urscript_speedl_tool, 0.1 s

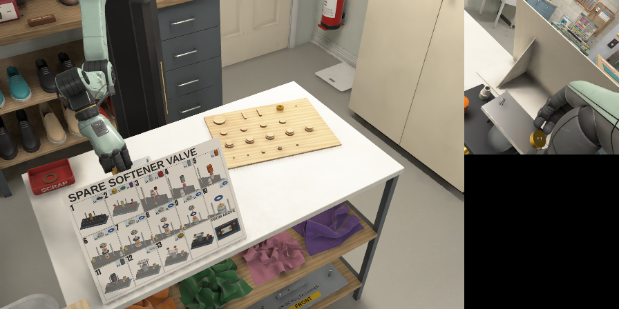R -335 888 957, -1 100 -1, 65 0 -76, 34, tips 19 30 148, 30 83 150, 8 83 150, -14 48 79. Base. Camera 1042, -1 66 75, 100 1 0

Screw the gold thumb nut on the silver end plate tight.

speedl(in_tool([-0.002, 0.000, 0.004, -0.03, 0.06, -1.64]), a=5)
rq_move(179)
set_thumb([0.000, 0.000, 0.000])
set_index([0.000, 0.000, 0.000])
set_middle([0.000, 0.000, 0.000])
set_ring([0.000, 0.000, 0.000])
set_base([0.000, 0.000, 0.00])
